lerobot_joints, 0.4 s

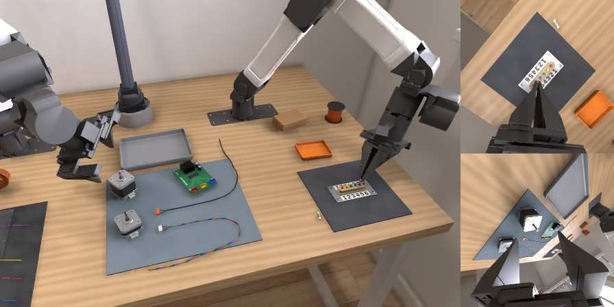R joints 31 8 105 54 56 -22, 293 -68 898, -12 58 -81, -81 41 42, 75. L joints -40 32 89 63 67 79, 417 460 841, 20 -34 -92, -86 -50 0, 4. Camera 878 38 1362, -74 20 -64, 26 96 0
{"right_j1.pos": 30.6, "right_j2.pos": 8.3, "right_j3.pos": 104.7, "right_j4.pos": 53.7, "right_j5.pos": 56.0, "right_j6.pos": -22.1, "right_grip.pos": 100, "left_j1.pos": -39.8, "left_j2.pos": 31.8, "left_j3.pos": 89.2, "left_j4.pos": 62.9, "left_j5.pos": 67.2, "left_j6.pos": 79.5, "left_grip.pos": 5}

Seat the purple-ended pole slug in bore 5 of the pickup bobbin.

{"right_j1.pos": 30.6, "right_j2.pos": 8.3, "right_j3.pos": 104.7, "right_j4.pos": 53.7, "right_j5.pos": 56.0, "right_j6.pos": -22.1, "right_grip.pos": 100, "left_j1.pos": -41.0, "left_j2.pos": 33.6, "left_j3.pos": 88.7, "left_j4.pos": 63.5, "left_j5.pos": 63.4, "left_j6.pos": 77.5, "left_grip.pos": 0}
